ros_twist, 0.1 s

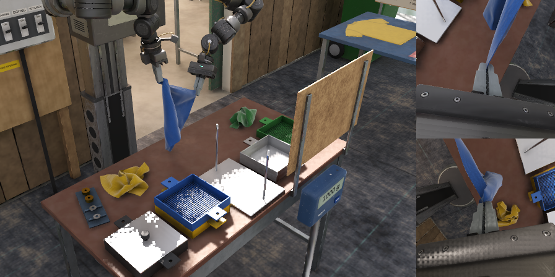R 379 -79 355, 3 15 -99, 98 -20 0, 2. L 362 128 213, 21 -59 -78, -95 -31 -2, 2. Base. Camera 1512 -998 1049, -58 60 -55, 72 70 1

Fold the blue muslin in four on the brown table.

right_twist: {linear: {x: -0.008, y: -0.012, z: -0.028}, angular: {x: -0.06, y: -0.01, z: 0.21}}
right_gripper: {position: 0.000}
left_twist: {linear: {x: -0.003, y: 0.045, z: 0.066}, angular: {x: 0.49, y: 0.09, z: -0.26}}
left_gripper: {position: 0.000}
cmd_vel: {linear: {x: 0.000, y: 0.000}, angular: {z: 0.00}}
